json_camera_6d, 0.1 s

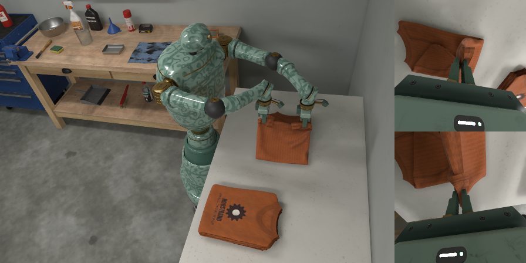R 354 -62 1789, 14 68 72, -27 72 -64, 8. L 547 -39 1727, 15 69 71, -29 72 -63, 7. Base. Camera 1486, -14 -69 -71
{"right": {"position": [0.354, -0.062, 1.789], "rotation": [0.952, 0.107, -0.287, -0.273, 0.721, -0.637], "gripper": 0.008}, "left": {"position": [0.547, -0.039, 1.727], "rotation": [0.946, 0.114, -0.302, -0.288, 0.718, -0.634], "gripper": 0.007}, "base": [0.000, 0.000, 0.000]}

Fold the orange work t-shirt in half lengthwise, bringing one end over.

{"right": {"position": [0.357, -0.063, 1.794], "rotation": [0.952, 0.107, -0.286, -0.272, 0.721, -0.637], "gripper": 0.007}, "left": {"position": [0.549, -0.040, 1.732], "rotation": [0.946, 0.113, -0.303, -0.289, 0.718, -0.634], "gripper": 0.008}, "base": [0.000, 0.000, 0.000]}
